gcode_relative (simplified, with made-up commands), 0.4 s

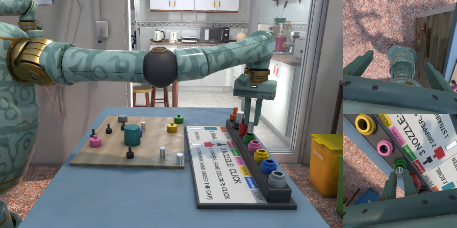R 314 -766 115, 1 1 -100, 10 99 1, 16. L 440 130 231, 0 0 -100, 0 -100 0, 110. Base. Camera -536 -800 384, 91 30 -30, 32 -95 1

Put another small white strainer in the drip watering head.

T1 G91 G1 X0.0 Y0.0 Z-20.4 A0.0 B0.0 C0.0 S13.3
